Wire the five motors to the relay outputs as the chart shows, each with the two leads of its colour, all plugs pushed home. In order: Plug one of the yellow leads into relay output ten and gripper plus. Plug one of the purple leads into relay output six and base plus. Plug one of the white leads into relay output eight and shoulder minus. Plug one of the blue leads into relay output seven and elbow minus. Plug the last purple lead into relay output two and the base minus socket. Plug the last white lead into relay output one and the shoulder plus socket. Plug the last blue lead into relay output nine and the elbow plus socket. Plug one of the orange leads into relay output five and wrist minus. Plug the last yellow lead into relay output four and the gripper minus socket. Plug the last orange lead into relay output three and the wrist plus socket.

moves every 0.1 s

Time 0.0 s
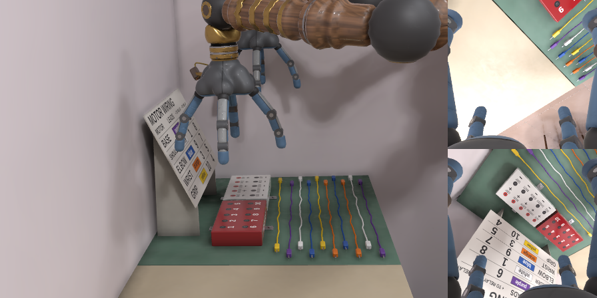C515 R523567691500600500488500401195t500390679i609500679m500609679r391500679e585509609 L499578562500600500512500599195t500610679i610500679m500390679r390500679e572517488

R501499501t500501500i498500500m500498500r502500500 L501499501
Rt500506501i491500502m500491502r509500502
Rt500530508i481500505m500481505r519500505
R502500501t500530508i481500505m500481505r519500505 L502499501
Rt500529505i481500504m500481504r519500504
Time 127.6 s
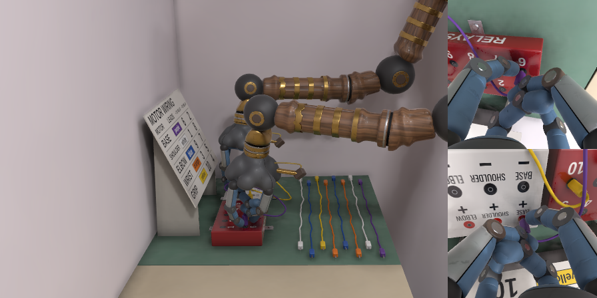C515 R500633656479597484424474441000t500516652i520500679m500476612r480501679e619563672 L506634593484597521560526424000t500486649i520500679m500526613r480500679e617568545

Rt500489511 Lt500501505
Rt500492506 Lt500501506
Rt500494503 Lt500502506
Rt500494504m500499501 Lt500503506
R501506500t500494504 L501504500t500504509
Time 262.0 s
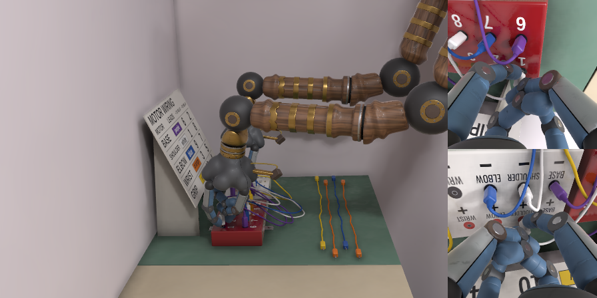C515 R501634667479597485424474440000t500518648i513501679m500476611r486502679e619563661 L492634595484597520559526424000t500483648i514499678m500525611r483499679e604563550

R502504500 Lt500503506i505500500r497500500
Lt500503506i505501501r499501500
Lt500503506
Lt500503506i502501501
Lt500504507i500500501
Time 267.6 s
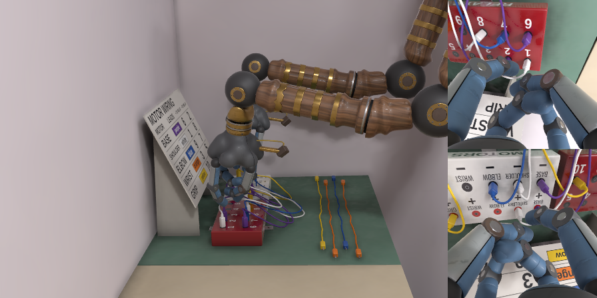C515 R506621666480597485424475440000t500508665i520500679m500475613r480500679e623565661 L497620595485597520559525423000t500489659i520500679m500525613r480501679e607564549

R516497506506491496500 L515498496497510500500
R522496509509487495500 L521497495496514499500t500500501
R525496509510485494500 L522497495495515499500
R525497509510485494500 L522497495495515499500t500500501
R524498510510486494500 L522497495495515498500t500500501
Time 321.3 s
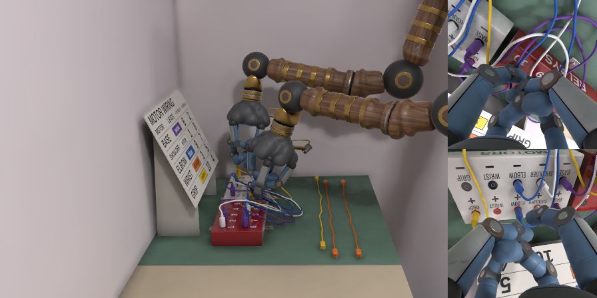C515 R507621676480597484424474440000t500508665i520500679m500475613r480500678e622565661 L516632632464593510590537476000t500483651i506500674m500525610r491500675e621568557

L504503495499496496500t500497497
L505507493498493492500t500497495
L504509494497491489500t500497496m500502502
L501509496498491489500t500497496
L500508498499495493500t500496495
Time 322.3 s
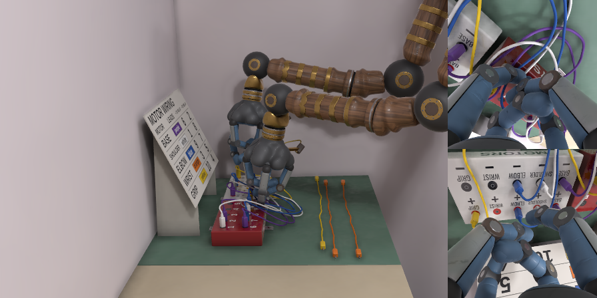C515 R507621676480597484424474440000t500508665i520500679m500475613r480500678e622565661 L517637630479598503597521485000t500482649i506500674m500525610r491500675e612565562

L498503504500508500500t500497498
L498503504500509500500t500497499m500501503
L498503505500509500500
L498503506501509500500t500497499r503500499
L499503504501506500500t500497497
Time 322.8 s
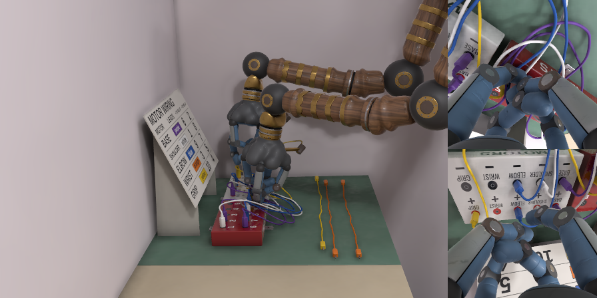C515 R507621676480597484424474440000t500508665i520500679m500475613r480500678e621565661 L516637632481598506593520470000t500483652i506501674m500524611r491501675e610564562

Lt500497496
Lm500502502
Lt500497496
Lt500496495r502499499
hold
L500501502t500496495
L500499502i492500495
L500496501
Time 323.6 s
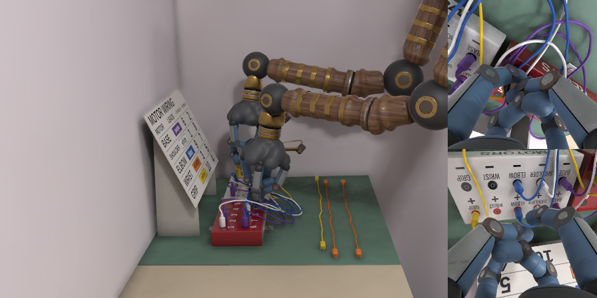C515 R507621676480597484424474440000t500508665i520500679m500475613r480500678e621565661 L516636633481598507593520468000t500483650i505500673m500525611r489501675e610564562

L501492501t500497497
L501485501t500497498m500501503
L501479500500501501500
L500476498500506501500t500497499
L500475496501511501500t500496497i494500496
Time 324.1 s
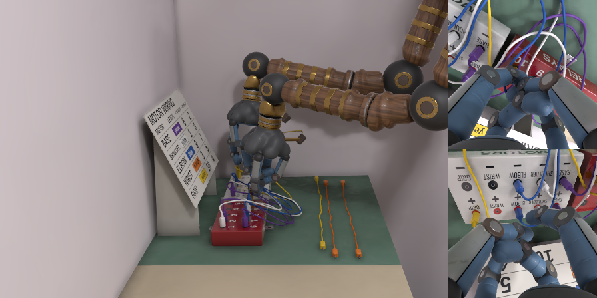C515 R507621677480597484424474440000t500508665i520500679m500475613r480500678e622565661 L516628633480598508591521465000t500484652i503500672m500524611r488501676e611564561

L499479491501513502500t500496495
L498486485501514502500t500497496m500502502
L497491482501514502500t500497496
L495493480501512502500t500497495
L497496487501507501500t500496495
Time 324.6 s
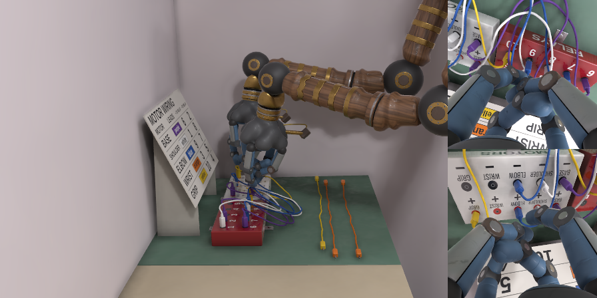C515 R507621676480597484424474440000t500508665i520500679m500475613r480500678e622565661 L514620626479597515578526444000t500482650i503500672m500524611r488501676e614566556

hold
Lt500497497
Lt500497497
L501499499t500505507i508500504r494499502
Li506500503
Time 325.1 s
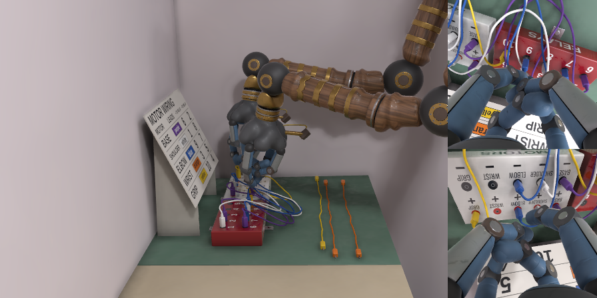C515 R507621676480597484424474440000t500508665i520500679m500475613r480500678e622565661 L514620625479597516577526442000t500484651i504500673m500525611r487501677e614566556

Lt500504506i506500502r494499502
Lt500501504i506500502r496500501
Li506500502
Li507500503
Lt500498498i507500503
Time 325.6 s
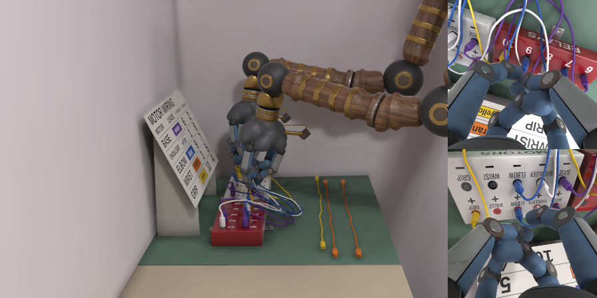C515 R507621676480597484424474440000t500508665i520500679m500475613r480500678e622565661 L514620625479597516577526442000t500489661i514500677m500525612r480500679e614566556

Lt500499498i506500502m500501502
hold
Lt500498497
hold
Lt500498497
hold
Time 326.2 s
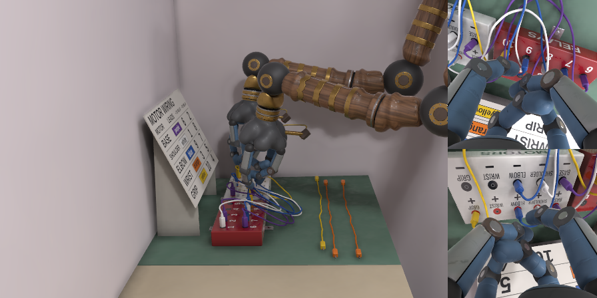C515 R507621676480597484424474440000t500508665i520500679m500475613r480500678e622565661 L514620625479597516577526442000t500488657i520500679m500525612r480500679e614566556

L500500499500502500500t500499501
L497505500500506500500t500500502
L494509501500511500500t500500502
L494511501500513500500t500500501
L494512500500513500500t500500501
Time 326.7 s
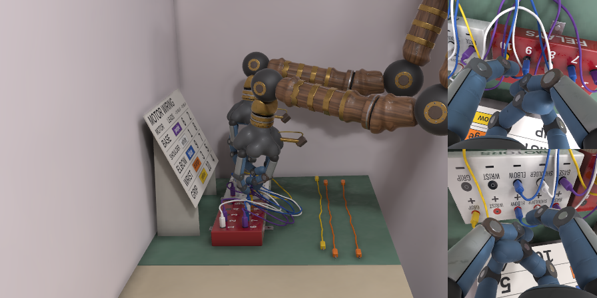C515 R507621676480597484424474440000t500508665i520500679m500475613r480500678e622565661 L511625625483597518567525430000t500489660i520500679m500526612r480500679e611565556

L495515500500511500500t500500502
L496518500501508501500t500500502
L499517499t500499500
L501514498500501500500t500498497
L503513498t500501498
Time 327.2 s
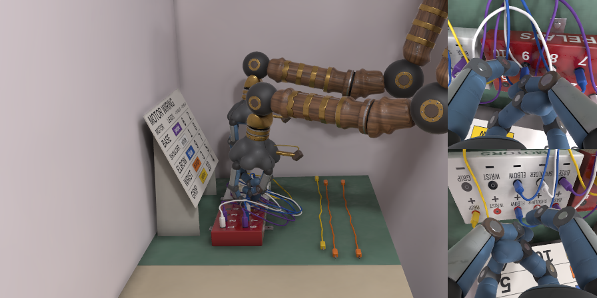C515 R507621676480597484424474440000t500508665i520500679m500475613r480500678e622565661 L509632626484597521559526424000t500486657i520500679m500524612r480500679e609564556

L503513497t500505501
L503512497t500509504
L503511497t500511506
L502510498t500513508
Lt500514513
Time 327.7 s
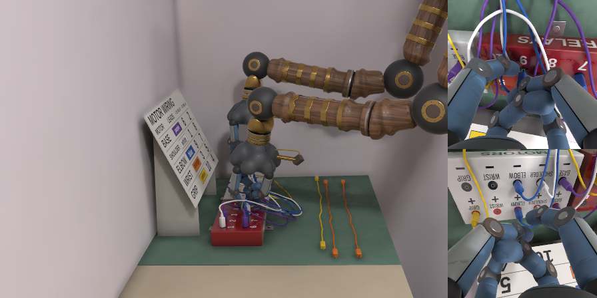C515 R507621676480597484424474440000t500508665i520500679m500475613r480500678e621565661 L509635625484596521559526424000t500486644i520500679m500526612r481500678e610565556

L503508497t500515518
L504508496t500513520
L503509497t500508517
L503510499t500505514
L504510499t500504514
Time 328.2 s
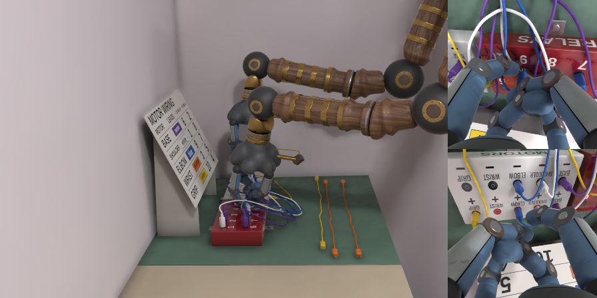C515 R507621676480597484424474440000t500508665i520500679m500475613r480500678e621564661 L509634625483596521559527424000t500483648i520500679m500525612r481500678e610565556

L505510498t500505514
L504511498t500508515
L502509498t500512518
L502499498t500517521
L502487499t500521520
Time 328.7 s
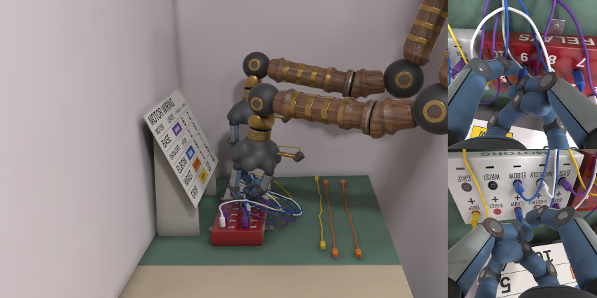C515 R507621676480597484424474440000t500508665i520500679m500475613r480500678e621565661 L509631625483596521559527424000t500487660i520500679m500524612r480500679e610565555

L505479498t500517512
L509474498t500509504r501500500
L513477497t500495495
L513482498t500489491
L509491498t500490493
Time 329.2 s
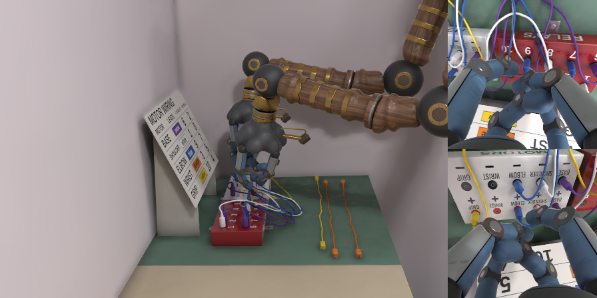C515 R507620676480597484424474440000t500508665i520500679m500475613r480500678e622565661 L513621624484597520559526424000t500493662i520500679m500526614r480500679e613566555

L503497499t500495496
Lt500497498
hold
Lt500498499
Lt500499500
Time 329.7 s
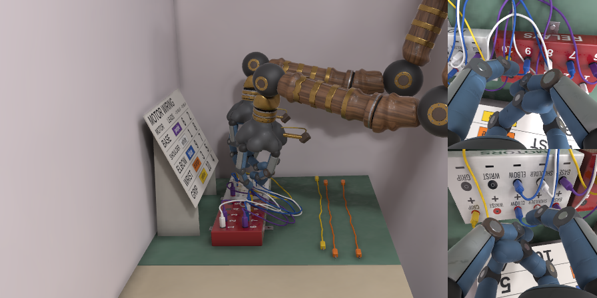C515 R507621676480597484424474440000t500508665i520500679m500475613r480500678e622565661 L514620624484597520559526424000t500489659i520500679m500525613r481500679e613566555

Lt500491491
Lt500491491
Lt500493493
Lt500496497
Lt500496498
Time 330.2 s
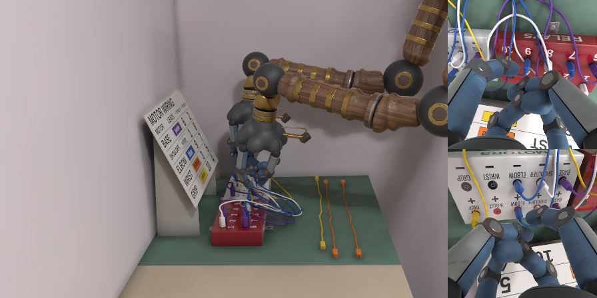C515 R507621676480597484424474440000t500508665i520500679m500475613r480500678e622565661 L514620624484597520559526424000t500484655i520500679m500524613r481500679e613566555

Lt500496497
Lt500495493
Lt500495493
Lt500495494
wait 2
L499500500498506499500
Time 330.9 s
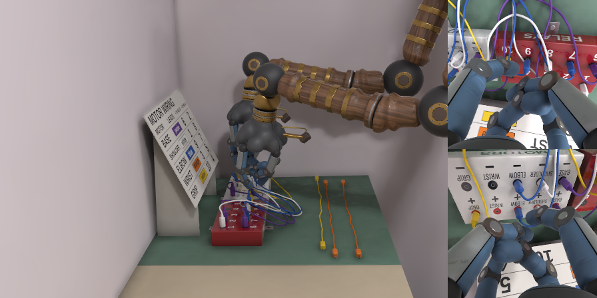C515 R507621676480597484424474440000t500508665i520500679m500475613r480500678e622565661 L514620624484597520559526424000t500483652i520500679m500524612r481500679e613566555

L497500501496513499500
L495500501496516499500t500497497
L496500500495516498500t500497498e478490502
L496500500495516498500
L496500500495515498500t500497498
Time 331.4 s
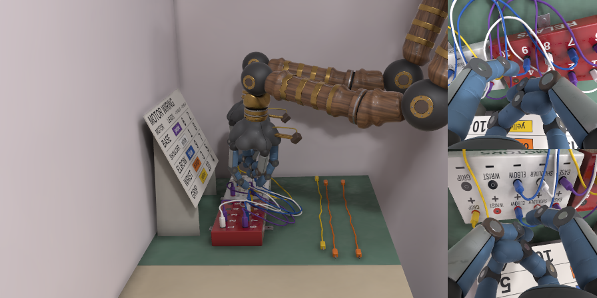C515 R507621676480597484424474440000t500508665i520500679m500475613r480500678e622564661 L512621625493599515536517408000t500483654i520500679m500524612r481500679e603562556

L496500500496515498500t500497498
L496499501496516499500
L497500501495516499500t500495494
L497501501495514499500
L498509500498508499500
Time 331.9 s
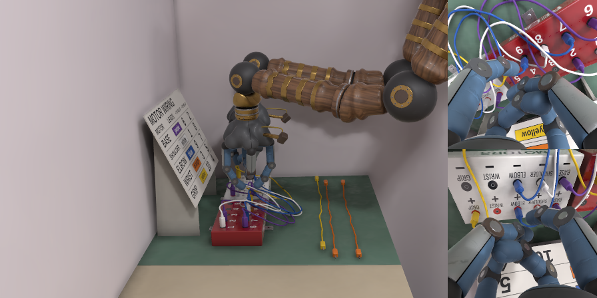C515 R507621676480597484424474440000t500508665i520500679m500475613r480500678e622564661 L510622625499600507507507401000t500483653i520500679m500524612r481500679e595557559

L500517499
L502517499500500500500
L501511499
L501506499
L501503499t500497497
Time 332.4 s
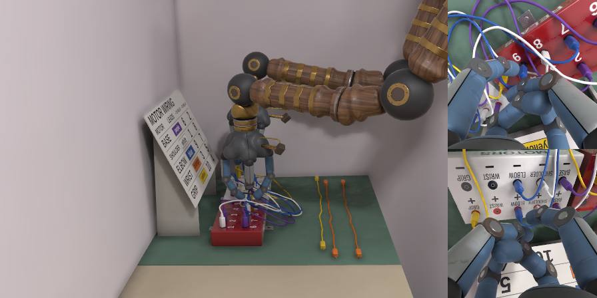C515 R507621676480597484424474440000t500508665i520500679m500475613r480500678e622564661 L509629625500600507505507400000t500483652i520500679m500524612r481500679e594557559

Lt500497498
hold
Lt500497498
Lt500497498
Li492500499r508500499
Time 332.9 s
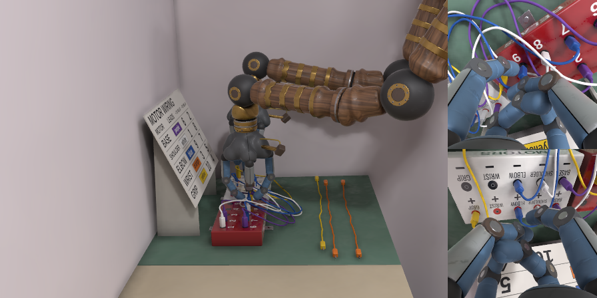C515 R507621676480597484424474440000t500508665i520500679m500475613r480500678e622564661 L509630625500600507505507400000t500484654i520500679m500524613r481500679e594557559

Lt500495494i490500497r510500497
Li489500497r511500496
Li488500495r513500494
Li487500494r513500494
Lr513500493
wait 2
Lt500497497
Lt500497498
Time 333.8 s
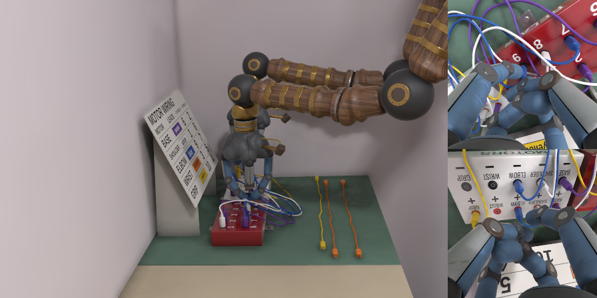C515 R507621676480597484424474440000t500508665i520500679m500475613r480500678e622564661 L509630625500600507505507400000t500483653i513500679m500524612r487500679e594557559

hold
hold
L501500499500494500500
L501500500500487500500
L501501500500484500500
L501501500500484500500
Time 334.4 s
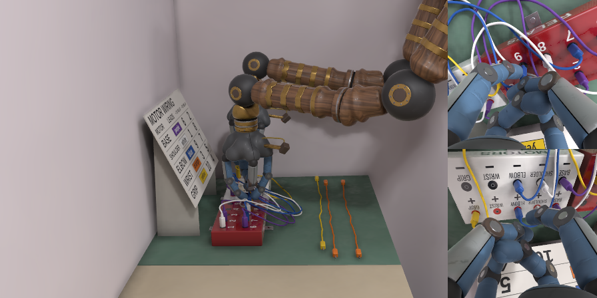C515 R507621676480597484424474440000t500508665i520500679m500475613r480500678e622564661 L509630626499600507524507403000t500484654i513500679m500524612r487500678e595557560

L501501500500484500500
L500501499500484500500
L500501499500484500500
L501502500500485501500
L501503500500491501500
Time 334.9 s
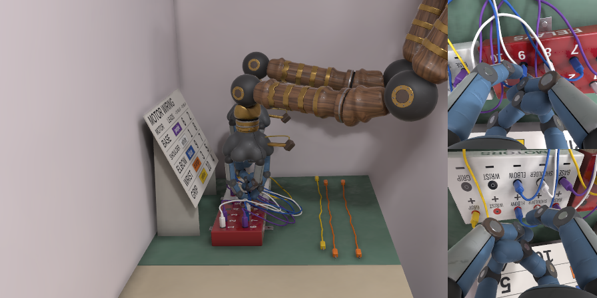C515 R507621676480597484424474440000t500508665i520500679m500475613r480500678e622564661 L509630626497600506549507413000t500483653i513500679m500524612r487500678e597558561

L501504499
L501505499
L501506499
Lt500497498
hold
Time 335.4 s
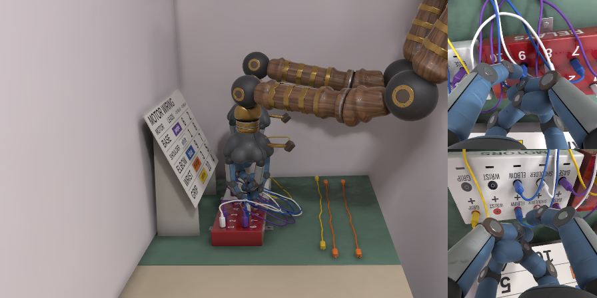C515 R507621676480597484424474440000t500508665i520500679m500475613r480500678e622564661 L509631626496600506551507415000t500484654i513500678m500524612r487500678e597558561

hold
Lt500495494
hold
L501506498
L501507498
L501508499
L501504500
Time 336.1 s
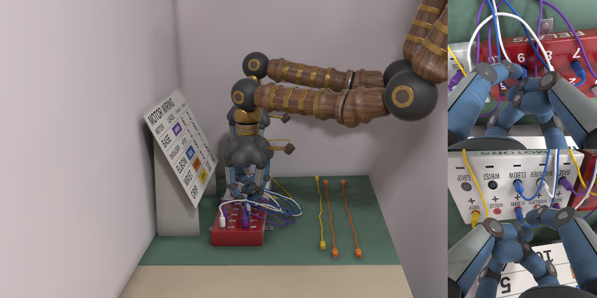C515 R507621676480597484424474440000t500508665i520500679m500475613r480500678e622564661 L509633626496600506551507415000t500482651i514501679m500524612r487500678e597558561

L502503499
L502503498
hold
L501504499
hold
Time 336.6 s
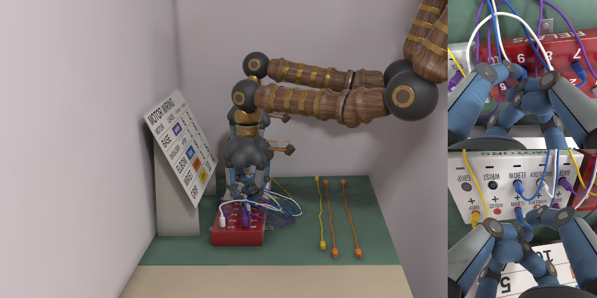C515 R507621676480597484424474440000t500508665i520500679m500475613r480500678e622564661 L509633626496600506551507415000t500482652i513501679m500524612r488499678e597558561

hold
L502502499
hold
hold
hold
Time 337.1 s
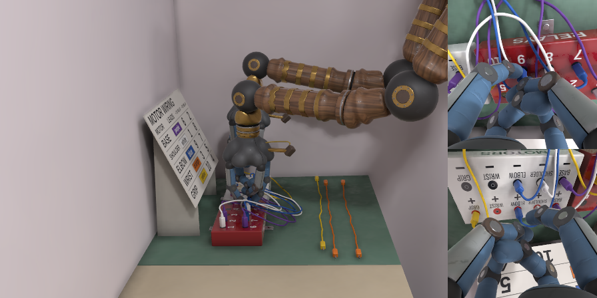C515 R507621676480597484424474440000t500508665i520500679m500475613r480500678e622564661 L509634626496600506551507415000t500482651i514501679m500523612r487499678e597558561

Lt500497496
Lt500497497
hold
hold
Lt500497499
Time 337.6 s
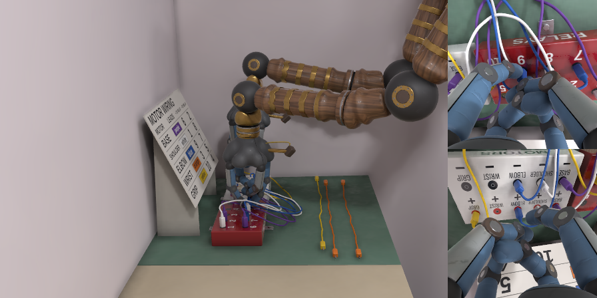C515 R507621676480597484424474440000t500508665i520500679m500475613r480500678e622564661 L509634626496600506551507415000t500482650i513501679m500524612r488500678e597558561

hold
hold
hold
hold
Lt500506508i508500501r492500501
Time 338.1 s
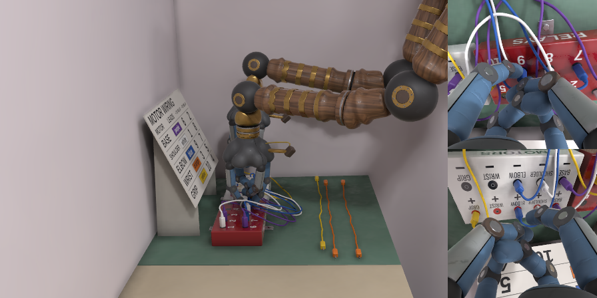C515 R507621676480597484424474440000t500508665i520500679m500475613r480500678e622564661 L509634626496600506551507414000t500482652i514501679m500524612r487500679e597558561

Lt500505506
Li508500500r492500500
Lt500502502
Li500499500r499500500
hold
Li498499500
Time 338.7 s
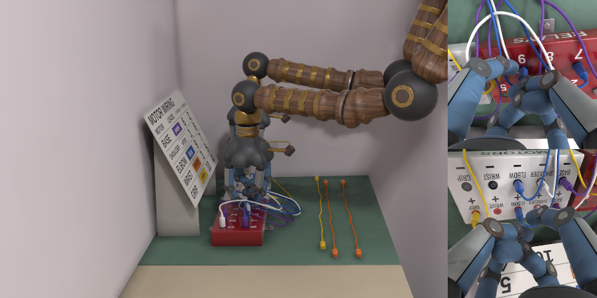C515 R507621677480597484424474440000t500508665i520500679m500475613r480500678e622564661 L509634626496600506551507414000t500485655i521500680m500525613r480500678e597558561

Lt500502503
Lt500502504
hold
Lt500502504
Lt500503505
L502498498
L503481498t500504505
L505465497502499501500t500503504
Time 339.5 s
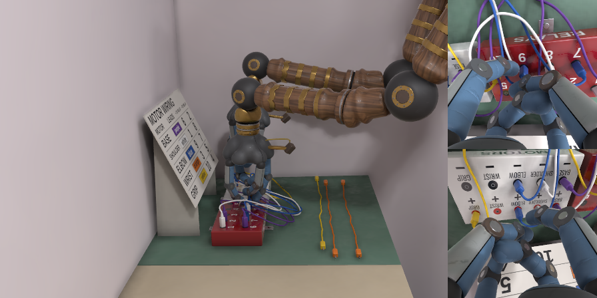C515 R507621677480597484424474440000t500508665i520500679m500475613r480500678e622564661 L509630626496600506551507414000t500489661i520500679m500525613r480500678e597558561

L508469496507495504500t500499498
L512483495510492506500t500497496
L511491495510492506500
L508495496508494505500
L505498498504497503500
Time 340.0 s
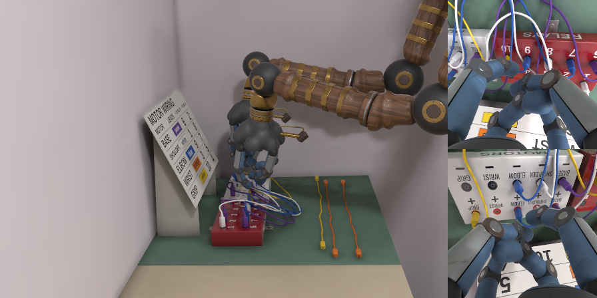C515 R507620676480597484424474440000t500508665i520500679m500475613r480500678e622564661 L513620625485597520559525423000t500489659i520500679m500525613r480500678e611565555

hold
hold
Lt500499500
hold
Lt500499500
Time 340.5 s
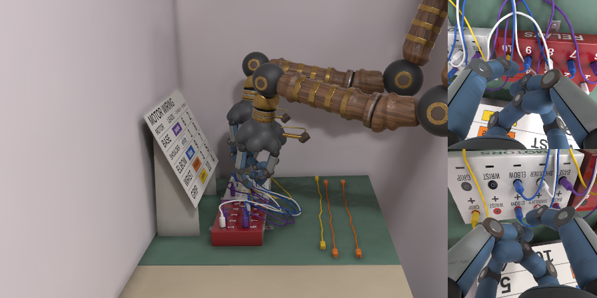C515 R507621676480597484424474440000t500508665i520500679m500475613r480500678e622564661 L513620625484597520559526424000t500489660i520500679m500525613r480500678e612566554

R507498501501496499500 L504498495499504500500t500500501
R517497504503490498500 L509498488496511499500
R523497506504486498500 L512497483495516498500t500500501
R526497506505485497500 L513496482495517498500t500500501
R526496505505484497500 L513496482494517499500t500499500
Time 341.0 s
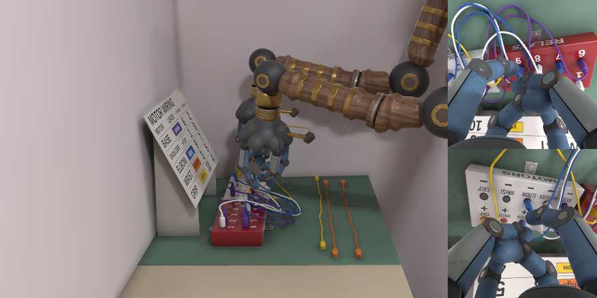C515 R516620679486598487436481426000t500508665i520500679m500475613r480500678e626566662 L518619618490598517542520411000t500491663i520500679m500525613r480500678e614566553

R525497505504484497500 L513497482494517499500t500497496
R524497506504485497500 L513497483494517498500
R525497506505485497500 L513497483494517498500
R525497506505484497500 L513498483494518498500
R525497505505484496500 L513499482493517498500t500498498
